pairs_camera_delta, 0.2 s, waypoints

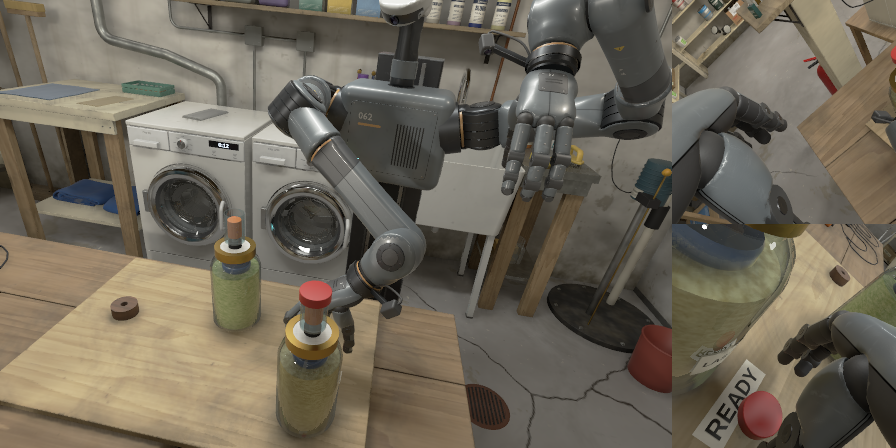R -27 210 685, -9 88 47, -99 -13 5, 80, tips 17 -2 124, 28 94 125, 6 95 125, -13 40 67. L 245 -71 531, -10 88 46, 28 -42 86, 96, tips 17 13 122, 29 -106 123, 6 -107 125, -18 -107 121. Base. Camera 563, 9 -88 -46

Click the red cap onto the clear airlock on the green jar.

R: position x=-1 y=+13 z=+7 grip=-17 thumb thumb_x=+0 thumb_y=+11 thumb_z=+0 index index_x=-1 index_y=-11 index_z=+0 middle middle_x=+0 middle_y=-11 middle_z=+0 ring ring_x=+0 ring_y=+1 ring_z=-1 | L: position x=+0 y=+0 z=+0 | base forward=+0 left=+0 turn_left=+0.0
